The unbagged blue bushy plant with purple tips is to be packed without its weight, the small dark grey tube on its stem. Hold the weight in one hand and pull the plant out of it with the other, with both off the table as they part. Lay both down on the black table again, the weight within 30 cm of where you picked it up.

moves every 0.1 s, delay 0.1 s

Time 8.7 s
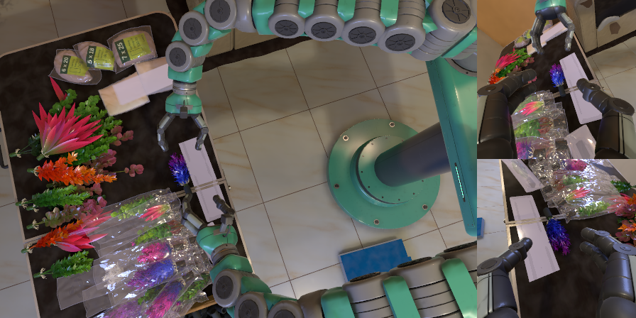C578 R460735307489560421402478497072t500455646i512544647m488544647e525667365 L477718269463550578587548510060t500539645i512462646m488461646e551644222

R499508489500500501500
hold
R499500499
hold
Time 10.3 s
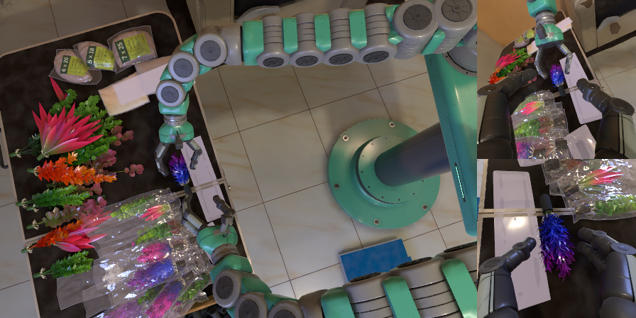C578 R456750296497570429404478481062t500461646i512539647m488539647e518688358 L477718269463550578587549510060t500539645i512462646m488461646e551644222

R500502500t500505500i500495500m500495500
R500502500t500505500i500495500m500495500
R500502500t500505500i500493500m500493500
R500502500t500505500
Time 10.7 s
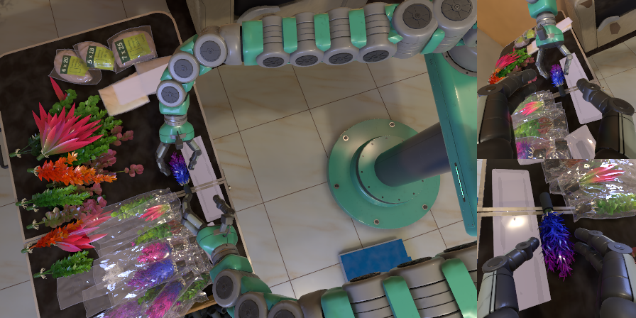C578 R456751297497570429404478482051t500466646i512534647m488534647e518688359 L477718269463550578587548510060t500539645i512462646m488461646e551644222

Rt500505500i500495500m500495500e499499503
R500501500t500505500i500494500m500494500
Rt500505500i500494500m500494500
R500500500t500505500i500494500m500494500 L500500500
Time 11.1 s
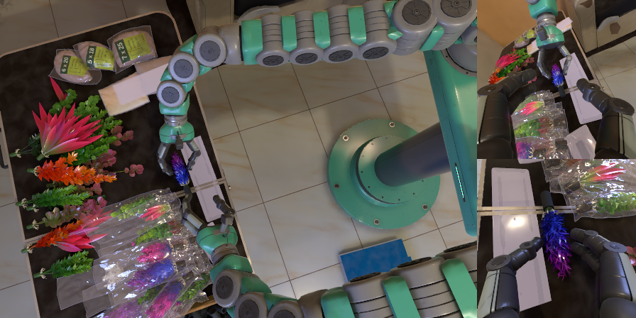C578 R456752296497570429404478482038t500472646i512527647m488527647e518688359 L477718269463550578587549510060t500539645i512462646m488461646e551644222

Rt500501500i500498500m500494500
Ri500499500m500494500
Rt500505499i500496499m500497499
Rt500512496i500491497m500494497
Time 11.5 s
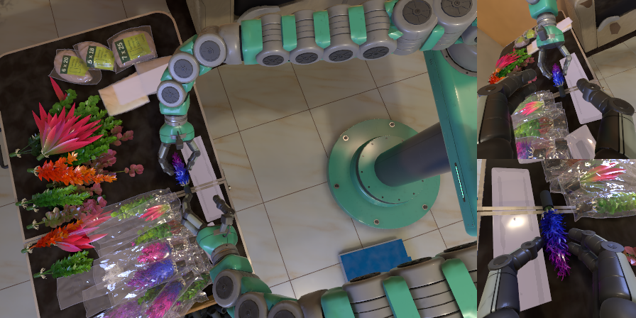C578 R456752297497570429404478482033t500473646i512525647m488522647e518687359 L477718269463550578587549510060t500539645i512462646m488461646e551644222

Rt500518494i500486496m500490496
Rt500518493i500486495m500488496
Rt500512496i500490497m500492498
hold
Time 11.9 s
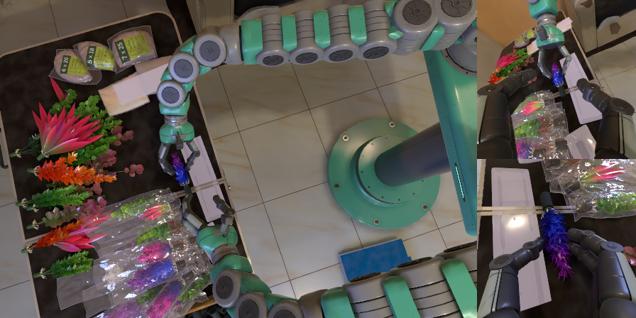C578 R456752297497570429404478482029t500477645i512524646m488521646e518687359 L477718269463550578587549510060t500539645i512462646m488461646e551644222

Rt500511497
hold
R500499500 Lt500497500i500503500m500503500
R502492500 L500500502t500495500i500505500m500505500
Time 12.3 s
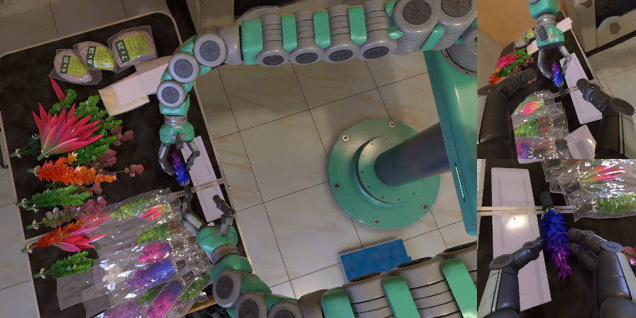C578 R456752297497570429404478482029t500476645i512524647m488521646e518687359 L477718269463550578587549510060t500539645i512462646m488461646e551644222

R504484501 L500501503499499500500t500495500m500505500
R506476502500500501500t500513496i500489497 L500501504499498500500t500495500i500505500m500505500
R509473503499499503500t500514495i500488496m500490497 L501501504499498500500i500502500m500502500
R510475506497499506500t500516494i500486496m500489496 L501502505499498499500t500490498i500507499m500507499
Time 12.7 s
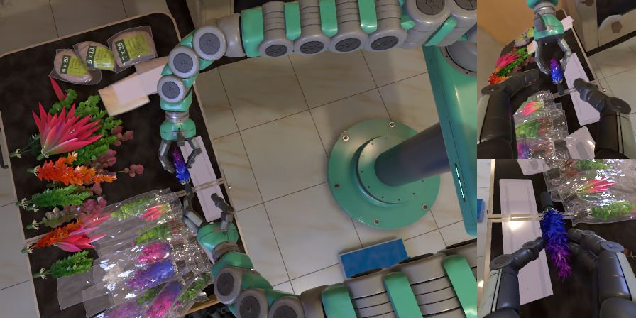C578 R458745297496569428405476482029t500476645i512524646m488521646e518677359 L477719270462551577587549511049t500533645i512468647m488467647e552643223

R511479510496499509500t500517494 L501502505499498499500t500498500i500502500m500502500
R512480512495499512500 L501502505499498500500t500501500i500501500
R512482513495499513500 L500501505499497500500i500498501
R510487512495499512500 L500501505
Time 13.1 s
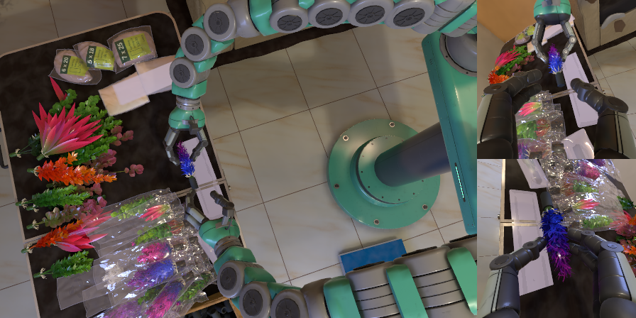C578 R463735301486563423410460484029t500477645i512523646m488521646e524658364 L477719272460552576587548513043t500530645i512470646m488470646e552642226

R509489509496498510500 L500502504i500499500
R506493507497499507500t500514495i500487496m500490497 L500502502499499500500
R504494505498499505500t500511496i500490497m500493498
L500500501500499499500
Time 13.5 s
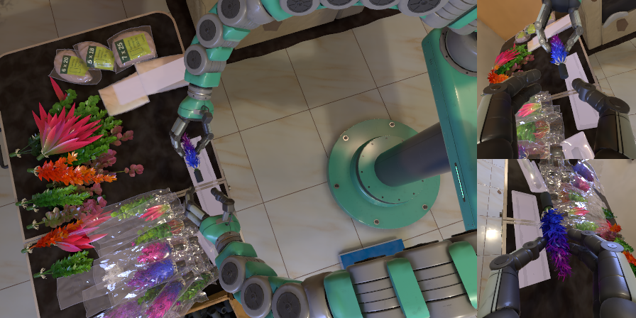C578 R466731305478555420416447486029t500477645i512523646m488521646e529652370 L477720274458552574586548514045t500532645i512469647m488469646e552641228

hold
hold
hold
hold
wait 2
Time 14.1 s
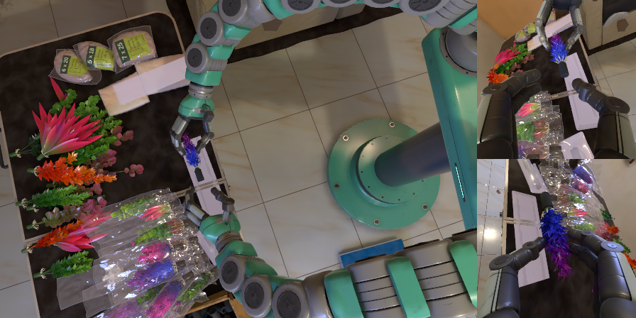C578 R466731305478555419417446486029t500476645i512523646m488521646e529652371 L477720274458553574587547515045t500532645i512469647m488469646e552641229

hold
L501500501
hold
L500500500
hold
R500500500499500500500 L500502501501499500500t500496500i500505500m500505500
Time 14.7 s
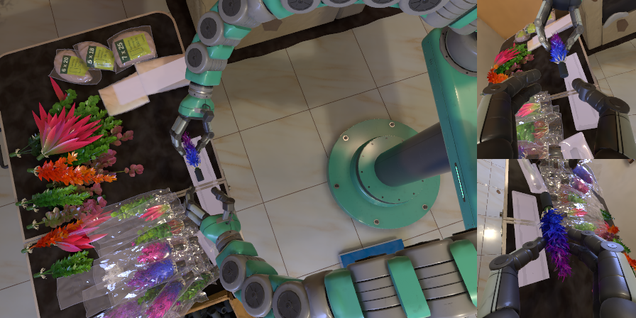C578 R466731305478555419417446486029t500476645i512523646m488521646e529652371 L477720274458553574587547515045t500532645i512469647m488469646e552640229

R500501501497501498500 L500506503503497498500
R501503501497501497500 L500511504505495495500t500500501i500501500m500501500
R500503501497501498500 L500515506506493493500t500495499i500503499m500503499
R500502500497501499500 L500517508507493493500t500499500i500501500m500501500
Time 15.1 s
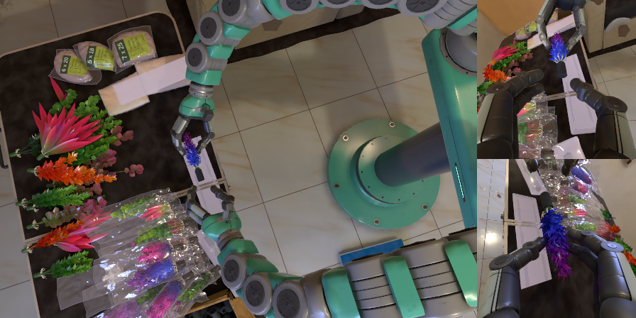C578 R466731305479553418415448488029t500476645i512523646m488521646e529653372 L477723275457551575588542522039t500529646i512473647m488473646e552643229

L499516510506494495500t500496499i500503500m500503500
L497513513504496496500t500492498i500507499m500506499
L495508515502498498500t500500501i500500501m500500501
L494505515t500498501i500502501m500502501
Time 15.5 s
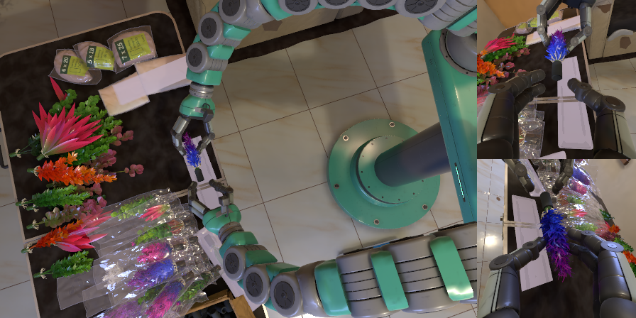C578 R466732305479551417415448490029t500476645i512523646m488521646e529655372 L476730280455548575589533532029t500523644i512477646m488477646e550648231

L494503514t500499500i500502500m500502500
L495502510t500499500i500502500m500502500
hold
L499500501
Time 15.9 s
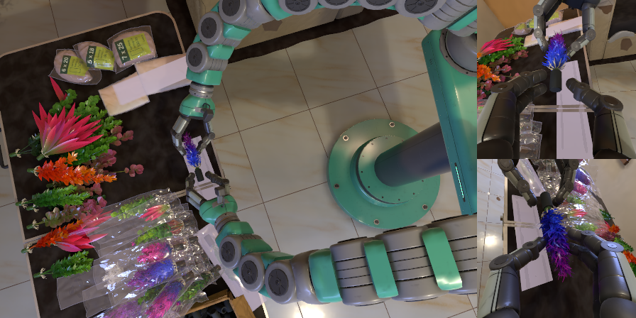C578 R466732305479551417415448490029t500476645i512523646m488521646e529655372 L474731285455548575589533532028t500523645i512478647m488478646e548650235

Lt500499500i500502500m500502500
Lt500496500i500505500m500505500
Li500505500m500505500
Lt500496500i500505500m500505500
Lt500496500i500505500m500505500
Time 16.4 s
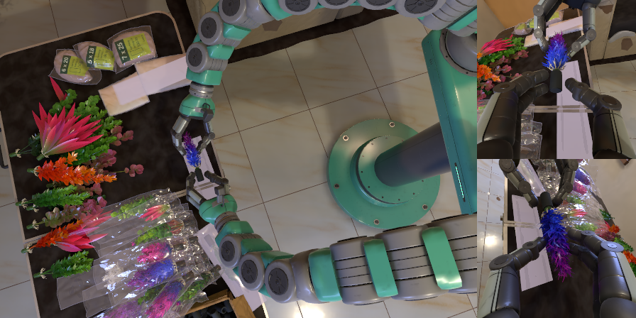C578 R466732305479551417415448490029t500476645i512523646m488521646e529655372 L474731285455548575589534532022t500521645i512481647m488481647e548650236

Lt500496500i500505500m500505500
Lt500496500i500505500m500505500
Lt500496501i500505500m500505500
Lt500501500i500501500m500505500
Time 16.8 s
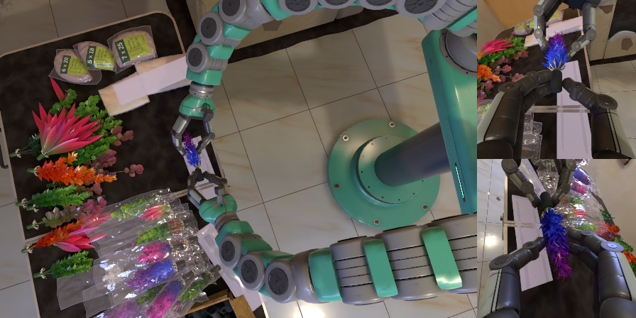C578 R466732305479551417415448490029t500476645i512523646m488521646e529655372 L474731285455548575589534532013t500517645i512486647m488487647e548650236

Lt500498499i500503499m500502499
L500500500t500491496i500508497m500506497
Lt500484493i500512495m500510495
Lt500482492i500514494m500512495
